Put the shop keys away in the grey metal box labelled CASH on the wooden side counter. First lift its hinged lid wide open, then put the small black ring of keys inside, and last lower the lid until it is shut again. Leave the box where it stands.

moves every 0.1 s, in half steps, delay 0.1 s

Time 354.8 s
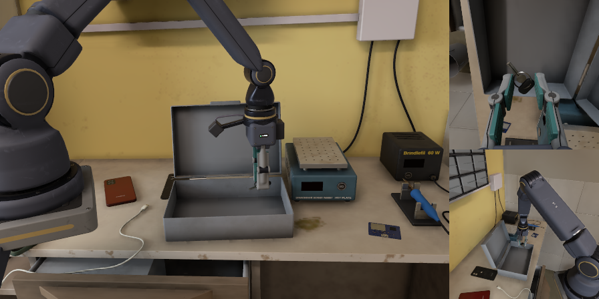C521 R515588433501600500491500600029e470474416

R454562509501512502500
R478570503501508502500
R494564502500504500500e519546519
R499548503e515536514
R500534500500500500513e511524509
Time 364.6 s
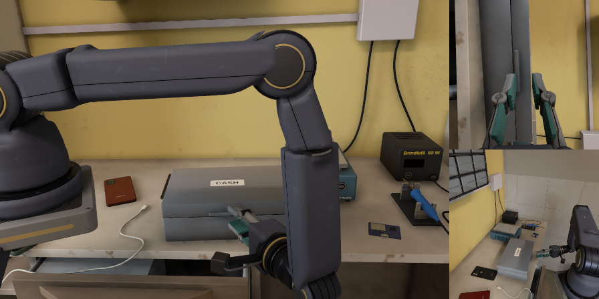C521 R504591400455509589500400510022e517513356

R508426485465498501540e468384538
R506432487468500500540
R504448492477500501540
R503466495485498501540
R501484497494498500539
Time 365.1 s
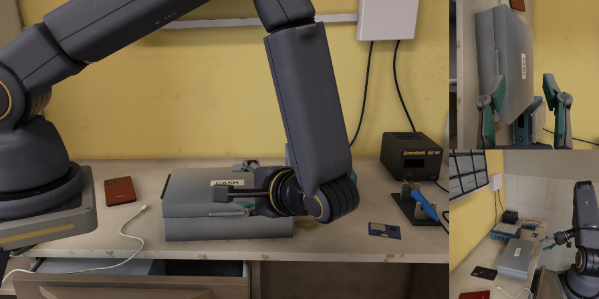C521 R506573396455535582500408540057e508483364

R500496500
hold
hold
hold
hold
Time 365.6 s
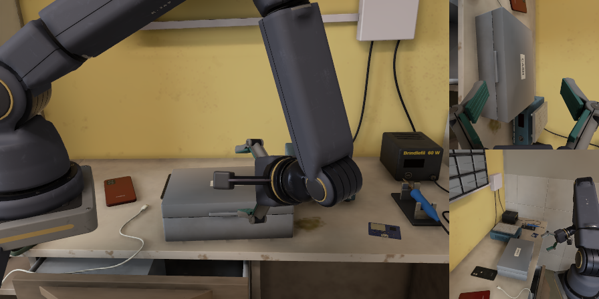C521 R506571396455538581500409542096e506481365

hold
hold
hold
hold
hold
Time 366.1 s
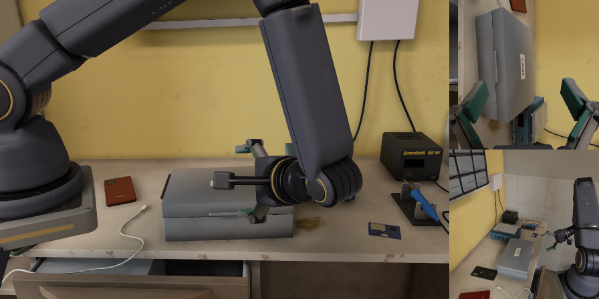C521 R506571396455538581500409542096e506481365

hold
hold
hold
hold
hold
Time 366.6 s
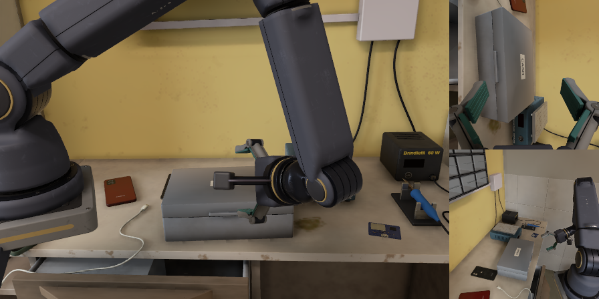C521 R506571396455538581500409542096e506481365

done
